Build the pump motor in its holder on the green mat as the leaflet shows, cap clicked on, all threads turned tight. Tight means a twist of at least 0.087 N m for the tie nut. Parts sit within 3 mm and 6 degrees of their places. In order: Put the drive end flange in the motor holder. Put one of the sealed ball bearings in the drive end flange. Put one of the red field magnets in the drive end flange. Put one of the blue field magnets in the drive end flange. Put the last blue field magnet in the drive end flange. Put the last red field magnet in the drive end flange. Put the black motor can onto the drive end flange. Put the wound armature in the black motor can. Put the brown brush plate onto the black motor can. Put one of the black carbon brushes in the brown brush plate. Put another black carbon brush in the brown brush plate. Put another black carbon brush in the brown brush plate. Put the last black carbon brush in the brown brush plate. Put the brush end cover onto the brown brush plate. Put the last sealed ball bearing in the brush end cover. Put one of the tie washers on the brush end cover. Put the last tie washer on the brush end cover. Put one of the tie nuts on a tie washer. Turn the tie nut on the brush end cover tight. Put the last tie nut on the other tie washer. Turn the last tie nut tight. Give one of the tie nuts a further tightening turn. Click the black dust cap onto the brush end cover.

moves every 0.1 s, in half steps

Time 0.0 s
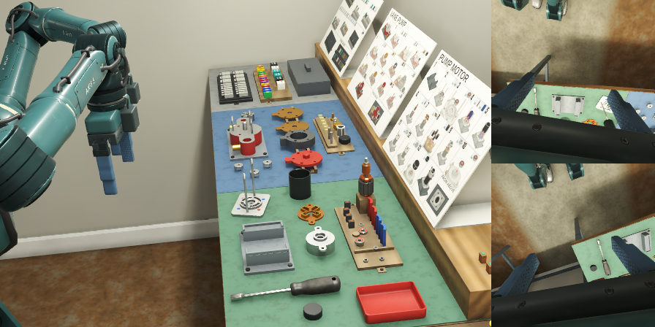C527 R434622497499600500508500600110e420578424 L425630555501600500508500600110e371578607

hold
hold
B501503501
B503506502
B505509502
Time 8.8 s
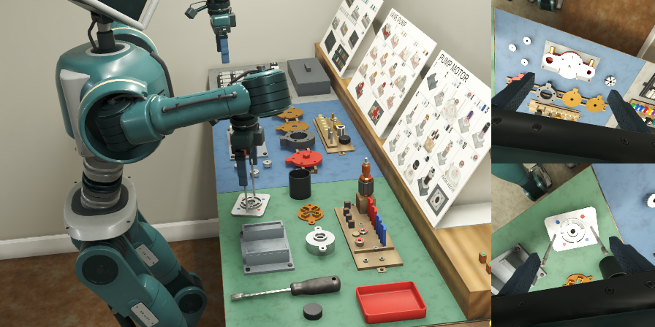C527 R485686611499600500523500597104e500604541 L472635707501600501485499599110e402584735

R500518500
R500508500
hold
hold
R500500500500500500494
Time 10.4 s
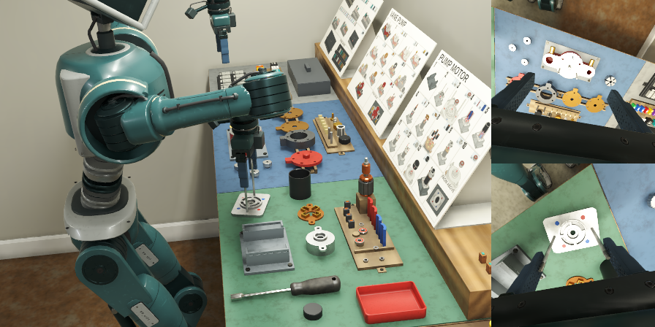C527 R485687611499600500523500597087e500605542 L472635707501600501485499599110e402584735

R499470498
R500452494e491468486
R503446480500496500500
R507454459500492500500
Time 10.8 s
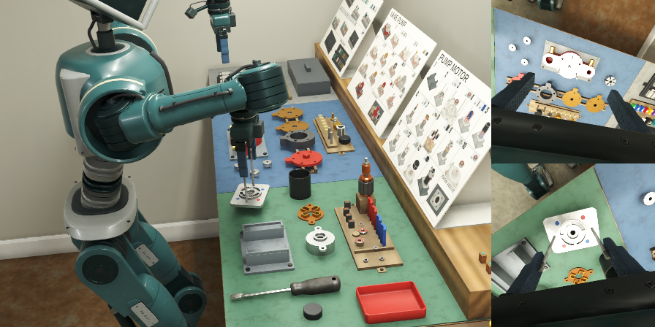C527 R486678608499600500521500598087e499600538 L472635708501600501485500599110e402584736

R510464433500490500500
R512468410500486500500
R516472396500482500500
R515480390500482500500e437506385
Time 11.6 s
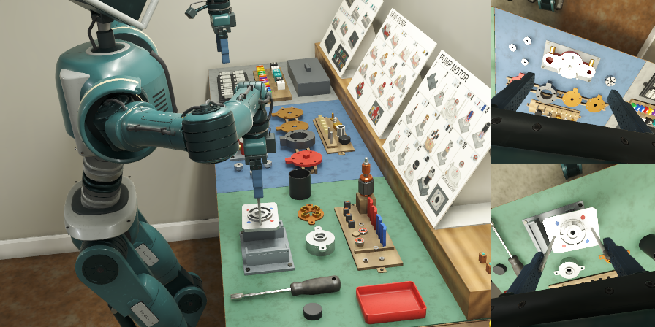C527 R492671567499600501498499600087e475604496 L472635707501600501485500599110e402584736

R512508432498488501500e444522450
R507512459498494501500
R503510480
R502504493
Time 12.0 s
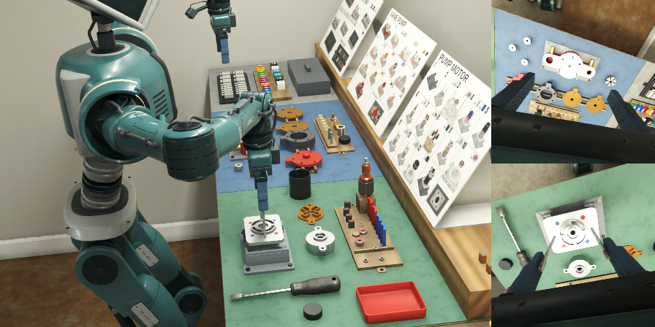C527 R493674559499600500493500600087e467608489 L472635707501600501485500599110e402584735

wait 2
R500498500
R500500500500498500500
R502504499501498497500
R503510501
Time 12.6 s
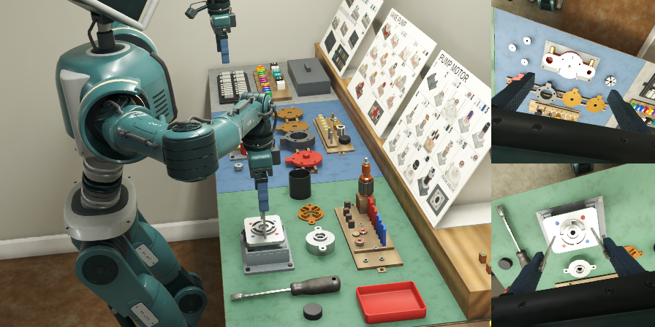C527 R493674559499600500493500600087e466608489 L472635707501600501485499599110e402584735

R500514500
R500516500
R500514500
R500508500
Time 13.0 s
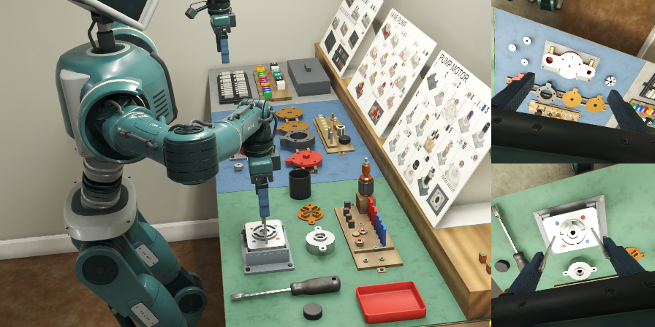C527 R493677559500600500493499600087e467609489 L472635707501600501485499599110e402584735

hold
hold
hold
R500500500500500500490
R500502500
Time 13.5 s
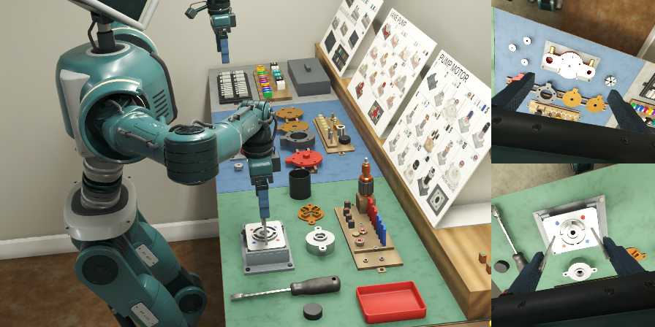C527 R493678559500600500493500600087e467609489 L472635707501600501485499599110e402584735

R500504500
R501504502500500500514
hold
R500502500
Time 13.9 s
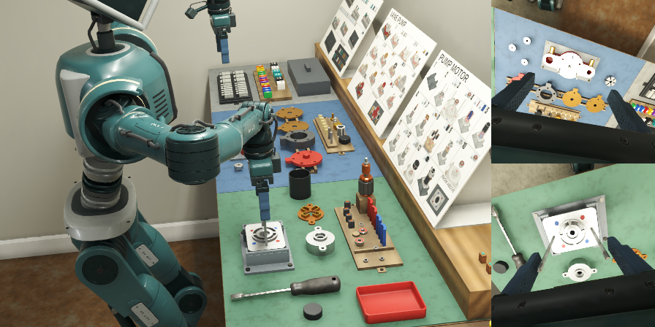C527 R493679559500600500493500600101e467610489 L472635707501600501485499599110e402584735

hold
hold
R500490500
R500478500
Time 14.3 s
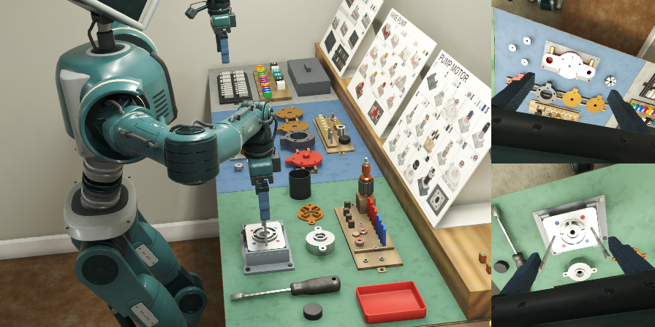C527 R493677559500600501493499600101e467610489 L472635707501600501485499599110e402584735

R500456500
R500442500
R508444499
R521458499500502500460
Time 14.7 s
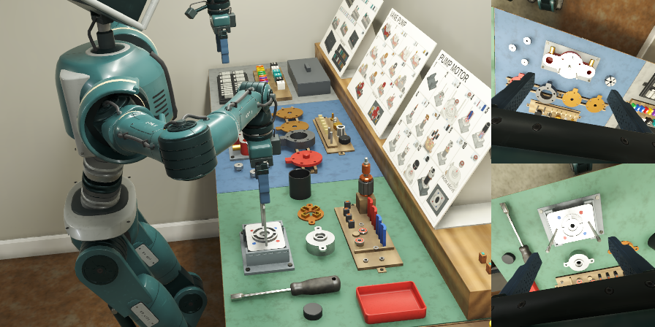C527 R495667559500600501493499600101e466607489 L472635707501600501485500599110e402584735

R540486498499506498460
R557510499499508498460e520490514
R573536497499512498460
R586550496499512496460
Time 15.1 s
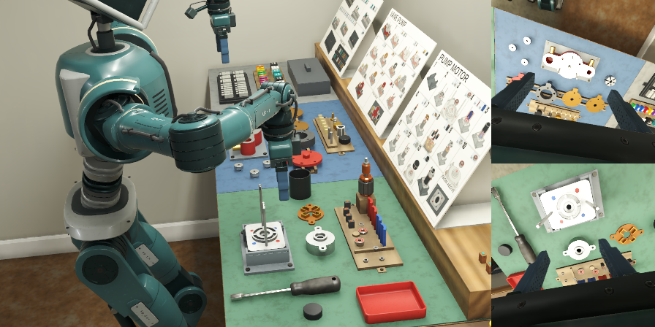C527 R507670558501600500500500600070e470605492 L472635707501600501485499599110e402584735

R592562496499514496460
R594564496501514496466
R594564496501514496500
R594562496501514496500e545514543
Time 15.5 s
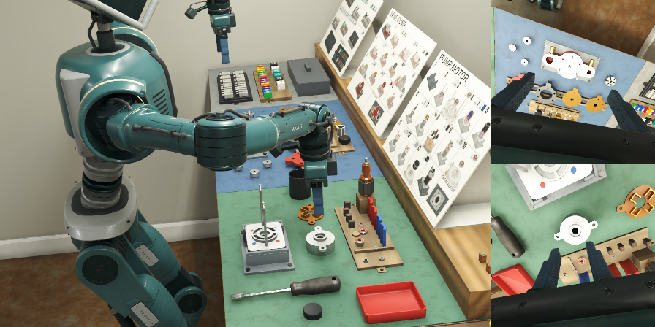C527 R527684557503600499510500600034e479609499 L472635707501600501485499599110e402584736

R592562496501514496500
R589560498501512496500
R571558498499510496500
R552552498499508496500
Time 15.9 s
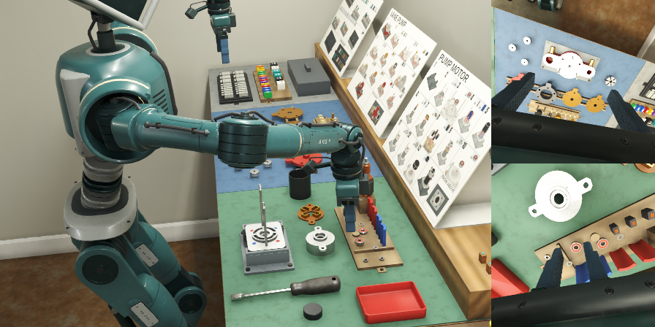C527 R543696557505600498518501598032e488614508 L473635707501600501485499599110e402584736

R530542500
R513530500
R502516499
hold
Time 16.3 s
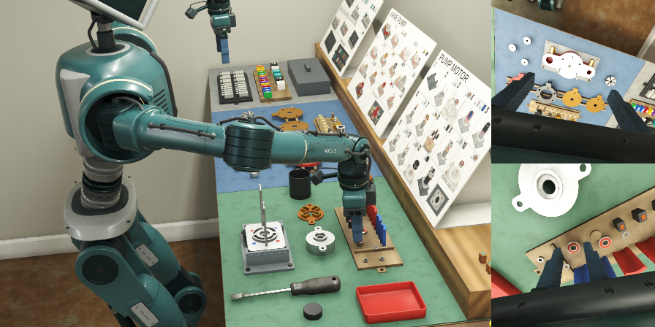C527 R546701556506600498519500598032e490617511 L472635707501600501485499599110e402584735

hold
R500500500
hold
R500500500500494500500
R500500500500484500500
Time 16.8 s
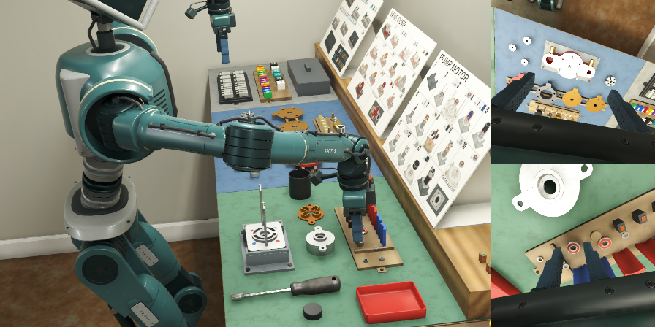C527 R546701556506600498516501599032e490617511 L472635707501600501485499599110e402584735

R502500499500468500500
R503500501500454500500e500498500
R503500501500438500500
R503500501499428498500
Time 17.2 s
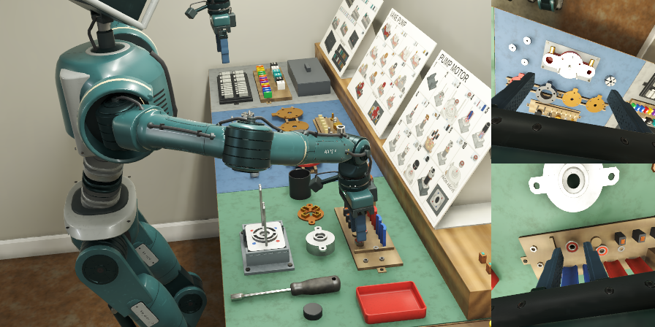C527 R546701557506600501479500598032e490617511 L472635707501600501485499599110e402584736

R502500499500422500500
R503500501500420500500e500504500
R503500501500418500500
R503500501499418498500
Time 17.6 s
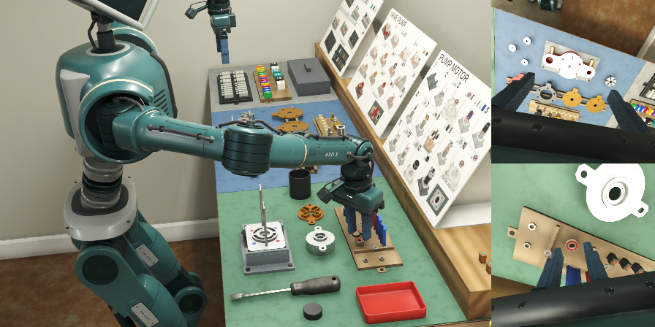C527 R547701557505600505429500570032e489619510 L472635707501600501485500599110e402584735

R500500500500418500500e498502501
R500500500500420500500
R503500501500418500500
R502500499500418500500
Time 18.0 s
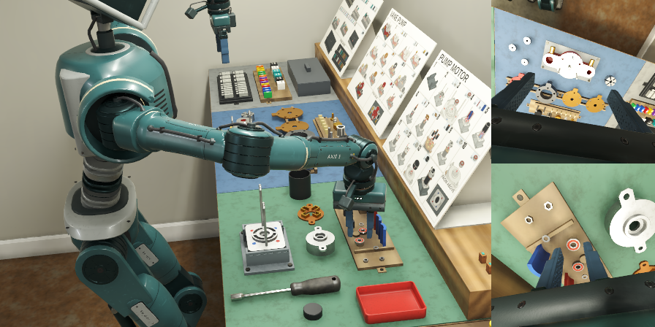C527 R547701557501600507402500518032e490620510 L472635707501600501485499599110e402584736

R500500500500418500500e507502508
R500500500500420500500
R502500499500418500500
R502500499500418500500
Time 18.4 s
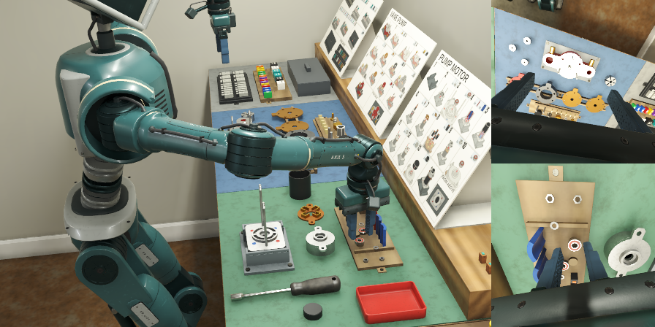C527 R547701557497600507408499461032e491621512 L472635707501600501485500599110e402584735

R501500497499418498500
R501500497499420498500e505496509
R501500497500420500500
R502500499500422500500
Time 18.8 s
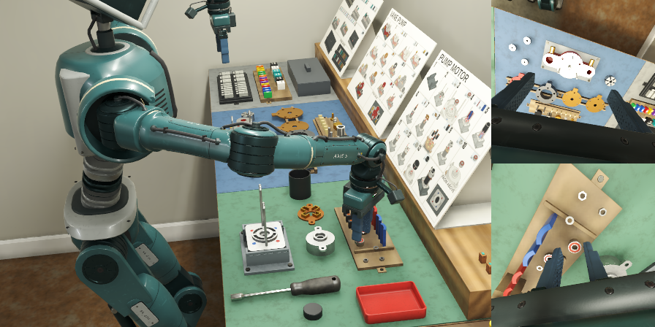C527 R547701556493600504445500417032e492621514 L472635707501600501485499599110e402584736

R502502499498432501500
R502500499498444501500
R500500500500460500500
R499500498500476500500
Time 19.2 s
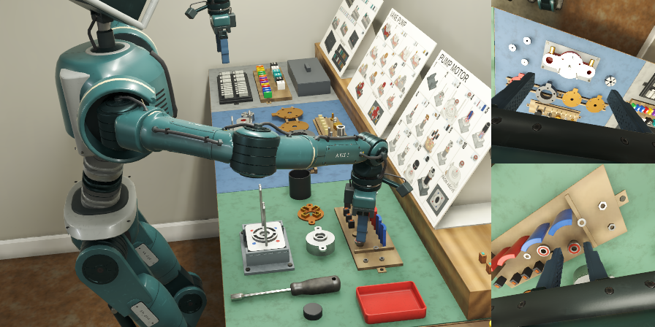C527 R548701556492600501478500402032e493623515 L472635707501600501485499599110e402584736

R499500498500490500500
hold
hold
R500500500500506500500
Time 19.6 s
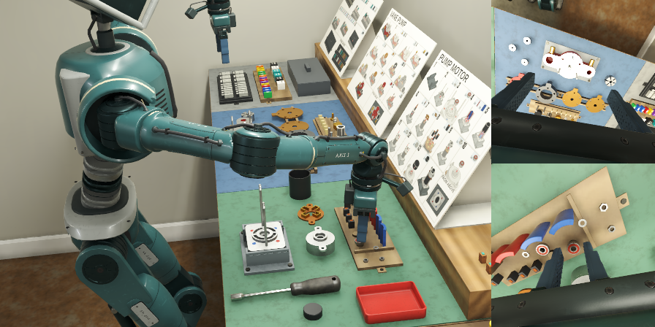C527 R548701556492600501480499402032e493623515 L472635707501600501485499599110e402584736

R500500500500516500500
R500500500500532500500e499492498
R499500503500546500500
R499500503502562499500
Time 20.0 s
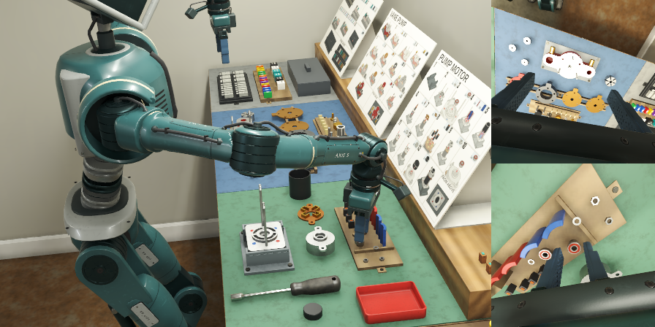C527 R547701556493600503456499410032e492622515 L472635707501600501485500599110e402584735

R499500503502572499500
R498500501500578500500
R499500503500580500500e495490491
R499500503500582500500
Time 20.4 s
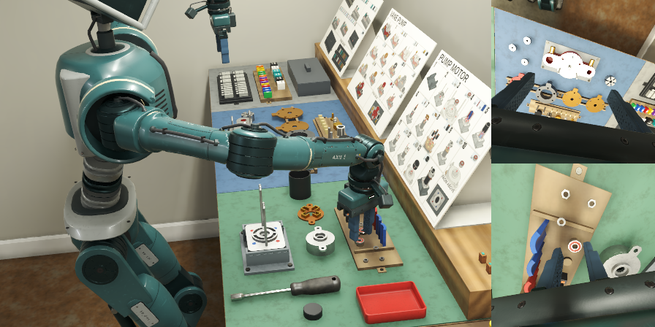C527 R547701557496600506414500448032e491622513 L472635707501600501485499599110e402584735

R498500501500582500500
R497502499500582500500
R498500501500582500500
R501500502500580500500e498490494
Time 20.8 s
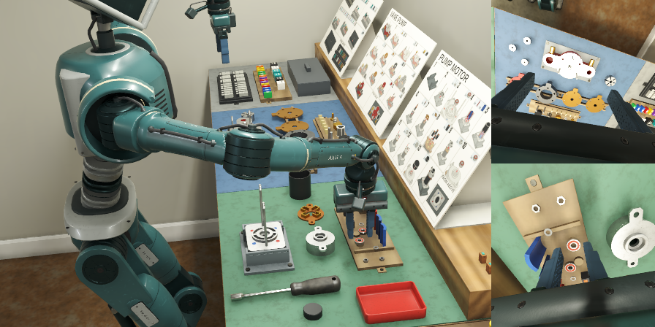C527 R547701557501600507400500505032e490621511 L472635707501600501485499599110e402584736

R500500500500580500500
R500500500500582500500
R497500499501582502500
R497500499502582499500e497492497
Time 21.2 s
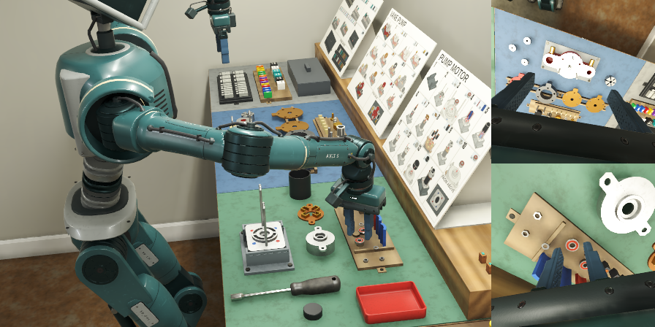C527 R547701557504600505420500560032e489620510 L472635707501600501485499599110e402584736

R497500499500582500500
R498500501500580500500
R498500501501580502500
R497500499501580502500e501492504
